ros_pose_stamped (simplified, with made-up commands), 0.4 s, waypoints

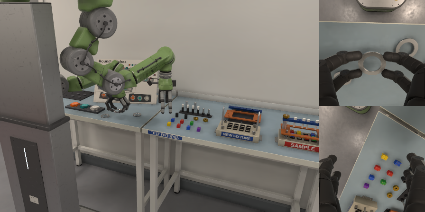R 372 -368 135, 0 0 -100, 89 46 0, 126, tips 18 -74 147, 18 74 147, -18 74 147, -18 -74 147. L 407 -67 40, 0 -1 -100, 0 100 -1, 34, tips 18 26 130, 18 -24 130, -18 -25 130, -18 26 131. Base. Camera -806 -816 612, 87 35 -36, 38 -92 1
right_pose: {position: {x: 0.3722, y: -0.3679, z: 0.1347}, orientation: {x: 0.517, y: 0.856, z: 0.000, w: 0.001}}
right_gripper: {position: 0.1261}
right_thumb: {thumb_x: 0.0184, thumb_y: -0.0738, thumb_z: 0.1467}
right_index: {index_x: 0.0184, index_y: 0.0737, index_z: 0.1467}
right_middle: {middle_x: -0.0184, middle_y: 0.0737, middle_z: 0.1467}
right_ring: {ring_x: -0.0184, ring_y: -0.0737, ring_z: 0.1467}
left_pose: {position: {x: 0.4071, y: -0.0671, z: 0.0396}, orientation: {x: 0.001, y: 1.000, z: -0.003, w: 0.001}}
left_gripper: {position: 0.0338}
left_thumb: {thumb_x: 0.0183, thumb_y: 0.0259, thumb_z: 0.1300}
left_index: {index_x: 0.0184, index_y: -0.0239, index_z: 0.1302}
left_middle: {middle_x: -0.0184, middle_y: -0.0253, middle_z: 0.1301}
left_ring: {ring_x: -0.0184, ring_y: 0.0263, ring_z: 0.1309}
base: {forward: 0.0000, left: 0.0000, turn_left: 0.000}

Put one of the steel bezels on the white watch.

right_pose: {position: {x: 0.3722, y: -0.3672, z: 0.1350}, orientation: {x: 0.518, y: 0.856, z: 0.000, w: 0.001}}
left_pose: {position: {x: 0.4365, y: 0.0632, z: 0.0536}, orientation: {x: 0.000, y: 1.000, z: -0.001, w: -0.001}}
left_gripper: {position: 0.0188}
left_thumb: {thumb_x: 0.0183, thumb_y: 0.0192, thumb_z: 0.1272}
left_index: {index_x: 0.0184, index_y: -0.0121, index_z: 0.1247}
left_middle: {middle_x: -0.0184, middle_y: -0.0123, middle_z: 0.1251}
left_ring: {ring_x: -0.0184, ring_y: 0.0123, ring_z: 0.1250}
base: {forward: 0.0000, left: 0.0001, turn_left: 0.000}
